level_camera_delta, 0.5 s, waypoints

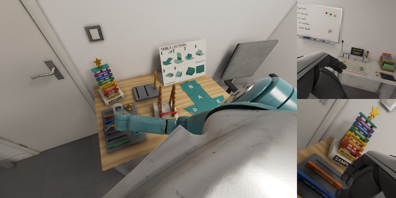R -188 612 379, -15 96 23, -30 -26 92, 20, tips 15 29 124, 21 64 125, 4 64 125. L -593 134 -140, -61 64 46, 63 4 77, 96, tips 15 12 123, 21 -106 124, 4 -106 125. Base. Head -42 51. Camera 1479, 0 77 63, 100 0 0

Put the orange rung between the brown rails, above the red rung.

R453515518487497487501t500500500i500499500m500499500 L500501500500500500500 B500500500
